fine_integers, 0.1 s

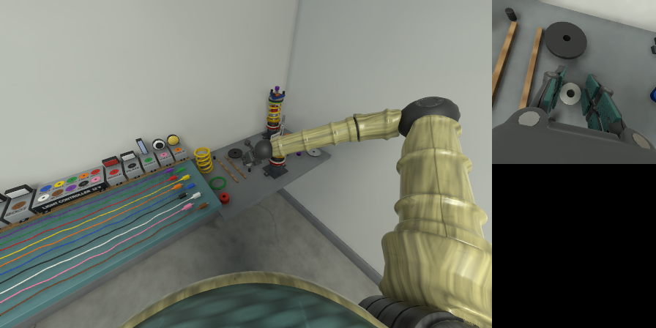R 811 -159 753, 65 17 -74, 25 -97 1, 37. Base. Camera 133 -17 1342, 73 -14 -67, -19 -98 0
81100,-15915,75254,-28291,-3691,-10947,3737,0,0,0

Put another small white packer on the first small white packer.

81161,-15897,78307,-28297,-3696,-10956,2736,4,0,0
